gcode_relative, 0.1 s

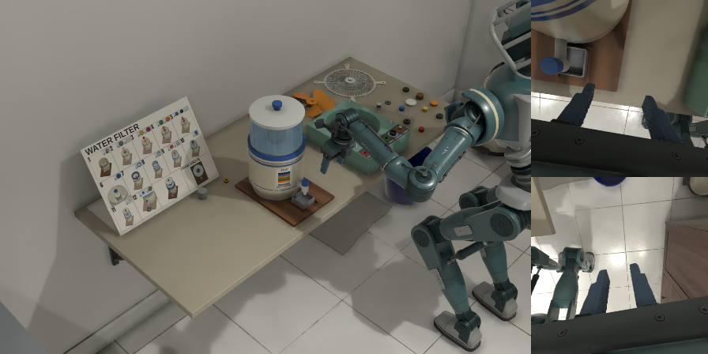R 339 -399 925, 0 0 -100, 26 -97 0, 29. L 305 553 854, 21 3 -98, 8 -100 -1, 66. Base. Camera -966 1808 2297, 60 -47 -64, -61 -79 0

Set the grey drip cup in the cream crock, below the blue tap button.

T2 G91 G1 X3.3 Y-7.8 Z1.3 A-0.1 B0.7 C-0.4 S66.1
